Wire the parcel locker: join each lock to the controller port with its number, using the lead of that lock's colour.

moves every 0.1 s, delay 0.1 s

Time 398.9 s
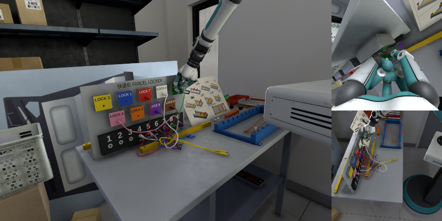C515 R513539474457587525547546425025t500516623i511503645m485479575r512485597l489504645e578428382

hold
hold
R502498501
R504498501
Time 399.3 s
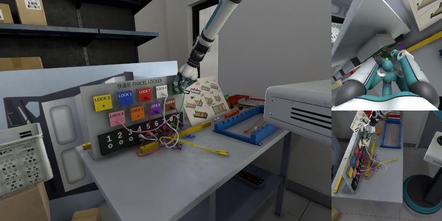C515 R513538474457587525547546425025t500517622i511503645m485479575r512485597l489504645e578428382

R504497502
R502496501
R499496499
R496496497
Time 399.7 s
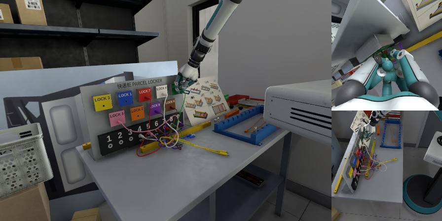C515 R513538474457587525547546425025t500517622i510501645m485479575r512485597l488504645e578428382

R496498498
hold
R501496503
R503493504
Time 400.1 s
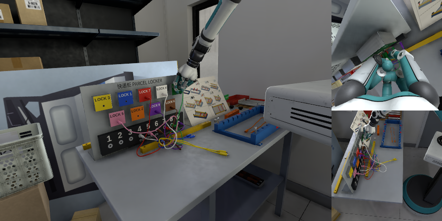C515 R512538473457587526547546425025t500517623i511503645m485479575r512485597l489502645e578427381

R503493504
hold
R501498502
R501500502
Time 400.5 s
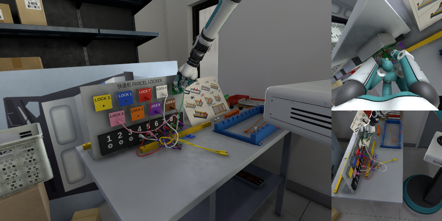C515 R513538474457587525547545425025t500517621i511503645m485479575r512485597l488504645e578427381

R501500502
R501498502
R500496502
R500495502
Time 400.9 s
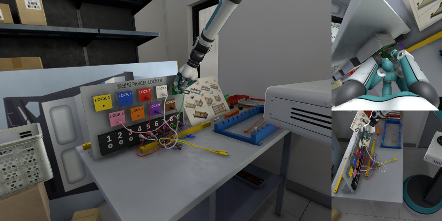C515 R513539474457587525547546425025t500516623i511503645m485479575r512485597l488504645e578428382

R501495502
hold
hold
R502497498
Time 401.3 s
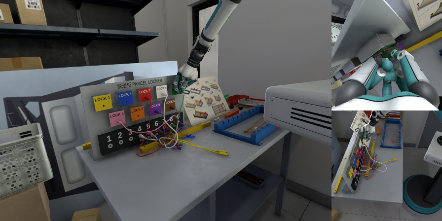C515 R513538474457587525547546425025t500517622i511503645m485480575r512485597l488504645e578428382

R503498495
R503498493
R504499492
R504501492
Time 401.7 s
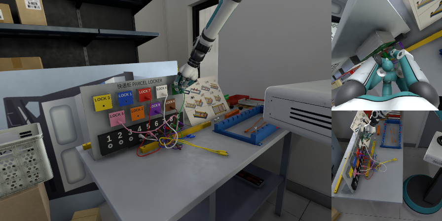C515 R513538473457586526547546425025t500516623i511500646m485479575r512485597l489501645e578426381

R503501492
R502500495
hold
hold
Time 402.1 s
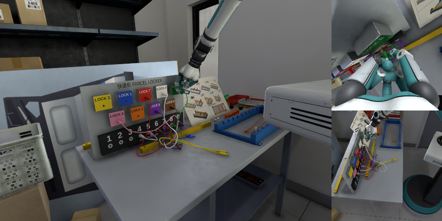C515 R514539470457586526547546425025t500517622i511500646m485480575r512485597l489501645e579425379

hold
R502499502
R502498505
R501498506
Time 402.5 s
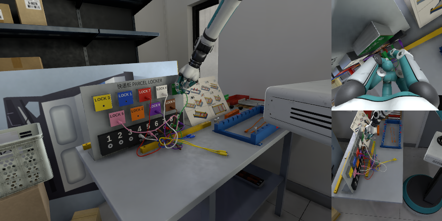C515 R514539470457586526547546425025t500517622i511499646m485480575r512485597l489501645e579425380

R499498505
R498499503
R499498502
R500498501
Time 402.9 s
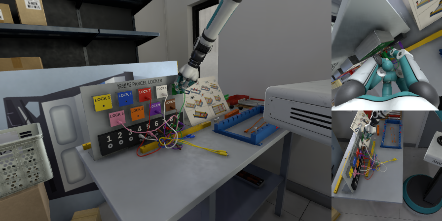C515 R513539473457586526547546425025t500517623i511499646m485480575r512485597l489501645e578427381

hold
hold
hold
R502499498
R504499496
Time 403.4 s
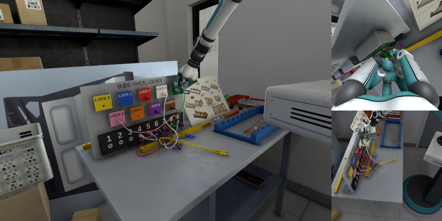C515 R513539473457586526547546425025t500517622i511500646m485480575r512485597l489501645e578427381

R503500496
R502501498
R500501499
R500500501
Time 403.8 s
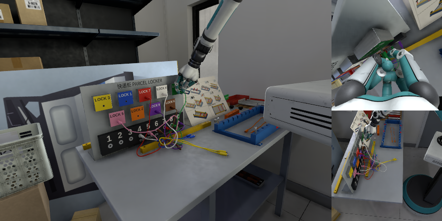C515 R514539472457586526547546425025t500516622i511500646m485480575r512485597l489501645e578427381

R500499502
R500498502
R500498501
hold
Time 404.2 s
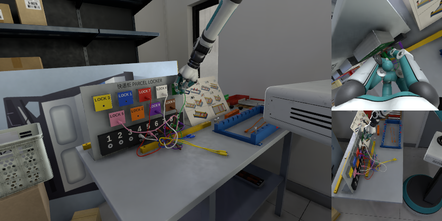C515 R513539473457586526547546425025t500517622i511500646m485480575r512485597l489501645e578427381

hold
R501498502
R502497503
R501497503
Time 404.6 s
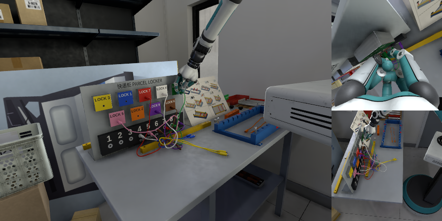C515 R513539473457586526547546425025t500517622i511500646m485480575r512485597l489501645e578428382

R500496502
R498496500
R497497498
R497498499
